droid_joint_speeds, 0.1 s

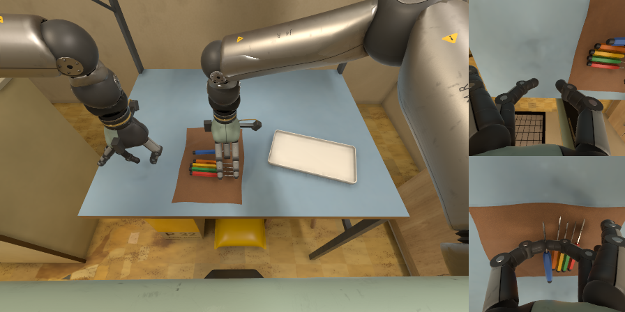R joints 105 3 -117 86 -65 19 -9, 518 20 39, -4 0 -100, -100 -5 4, 0, tips 0 -10 129, 23 88 140, 0 5 131, -23 88 140. L joints 121 47 -123 122 -71 13 -111, 450 242 101, 0 -1 -100, -4 -100 1, 28, tips 0 24 145, 23 -103 129, 0 -22 147, -23 -103 129. Torso joints 681. Base. Camera 127 1 576, 57 -1 -82, -1 -100 0

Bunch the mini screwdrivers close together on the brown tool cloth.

[-0.06, 0.02, 0.13, 0.12, -0.09, -0.03, 0.42, 1.00, 0.000, 0.000, 0.000, 0.000, 0.000, 0.000, 0.000, 0.000, 0.000, 0.000, 0.000, 0.000, 0.00, 0.00, 0.00, 0.00, 0.00, 0.00, 0.00, 0.77, 0.000, 0.000, 0.000, 0.000, 0.000, 0.000, 0.000, 0.000, 0.000, 0.000, 0.000, 0.000, 0.000, 0.000, 0.000, 0.00]
